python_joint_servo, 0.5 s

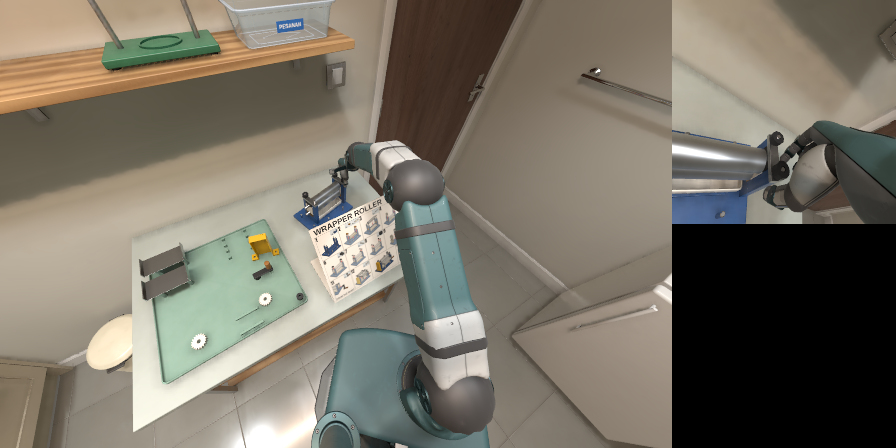R joints -24 51 71 21 0, 713 309 161, 0 0 -100, 91 41 0, 22, tips 15 22 125, 15 75 126, 6 44 74. Torso joints 660. Base. Camera 13 190 803, 59 13 -80, 21 -98 0
arm.servo_j([-0.420, 0.895, 1.236, 0.366, -0.001])
arm.gripper.move(0.022)
arm.move_thumb(0.015, 0.022, 0.125)
arm.move_index(0.015, 0.075, 0.126)
arm.move_middle(0.006, 0.044, 0.074)
torso.move(0.660)
base.move(0.000, 0.000, 0.000)

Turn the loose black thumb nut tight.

arm.servo_j([-0.394, 0.836, 1.349, 0.313, -0.002])
arm.gripper.move(0.021)
arm.move_thumb(0.015, 0.021, 0.125)
arm.move_index(0.015, 0.072, 0.126)
base.move(0.000, 0.000, -0.001)
